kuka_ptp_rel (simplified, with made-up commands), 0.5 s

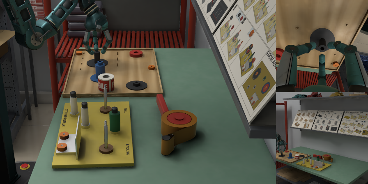R joints -65 8 117 -36 -102 -133, 285 292 68, 0 0 -100, -100 -5 0, 36, tips 0 -26 152, 22 13 152, -23 13 152. Torso joints 673. Base. Camera 1012 -1202 688, -31 84 -44, 94 35 1

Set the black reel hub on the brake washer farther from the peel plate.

PTP_REL {A1 0.00, A2 -0.81, A3 -1.53, A4 0.24, A5 1.91, A6 1.38}
GRIP(29.9)
SET_thumb({thumb_x 0.0, thumb_y 4.1, thumb_z 0.0})
SET_index({index_x -4.8, index_y -1.8, index_z 0.7})
SET_middle({middle_x 3.8, middle_y -2.2, middle_z 0.0})
